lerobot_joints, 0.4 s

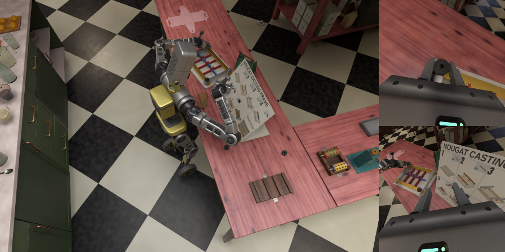R joints 82 68 -28 142 -85 81 41, 343 -161 1284, 70 49 -53, 58 -82 0, 52. L joints 65 71 -73 88 -131 39 44, 596 470 1013, 77 14 -62, 18 -98 0, 35. Torso joints 469. Base. Camera -344 -958 2547, 22 44 -87, 87 -49 -3
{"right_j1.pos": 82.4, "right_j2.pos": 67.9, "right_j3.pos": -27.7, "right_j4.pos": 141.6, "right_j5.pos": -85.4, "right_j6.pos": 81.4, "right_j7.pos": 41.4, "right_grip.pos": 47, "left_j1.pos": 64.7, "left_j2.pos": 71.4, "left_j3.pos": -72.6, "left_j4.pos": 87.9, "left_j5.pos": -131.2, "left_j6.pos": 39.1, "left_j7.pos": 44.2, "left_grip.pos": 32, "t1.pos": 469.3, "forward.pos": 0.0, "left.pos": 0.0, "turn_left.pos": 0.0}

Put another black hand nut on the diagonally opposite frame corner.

{"right_j1.pos": 82.4, "right_j2.pos": 68.0, "right_j3.pos": -27.7, "right_j4.pos": 141.6, "right_j5.pos": -85.4, "right_j6.pos": 81.3, "right_j7.pos": 41.4, "right_grip.pos": 47, "left_j1.pos": 64.6, "left_j2.pos": 72.2, "left_j3.pos": -73.6, "left_j4.pos": 85.9, "left_j5.pos": -123.3, "left_j6.pos": 34.1, "left_j7.pos": 33.7, "left_grip.pos": 23, "t1.pos": 469.3, "forward.pos": -0.1, "left.pos": 0.0, "turn_left.pos": 0.0}
